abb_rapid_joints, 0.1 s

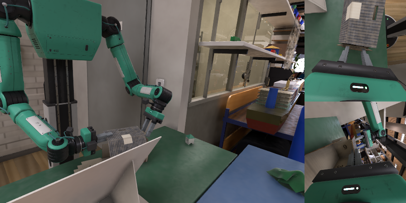R joints 1 2 -14 75 -82 73 -8, 452 31 140, 7 100 2, 14 -3 99, 1. L joints 11 21 -16 92 49 -94 -84, 502 204 127, -9 -42 -90, -97 22 -1, 39. Torso joints 893. Base. Camera 1081 -341 488, -69 69 -24, 69 72 7
T_ROB_R: MoveAbsJ [0.6,2.2,-14.4,74.7,-81.7,73.3,-8.4], vmax, fine, tool0;
T_ROB_R: g_MoveTo 1.2;
T_ROB_L: MoveAbsJ [11.1,21.0,-16.4,92.4,48.9,-94.4,-84.1], vmax, fine, tool0;
T_ROB_L: g_MoveTo 38.8;
Set_torso [893.2];
Set_base [0.0,0.0,0.0];

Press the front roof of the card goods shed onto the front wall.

T_ROB_R: MoveAbsJ [-0.3,2.2,-14.8,74.8,-82.7,72.8,-17.5], vmax, fine, tool0;
T_ROB_R: g_MoveTo 0.0;
T_ROB_L: MoveAbsJ [11.1,21.0,-16.5,92.4,48.6,-94.3,-83.9], vmax, fine, tool0;
T_ROB_L: g_MoveTo 31.0;
Set_base [-0.1,0.1,0.0];
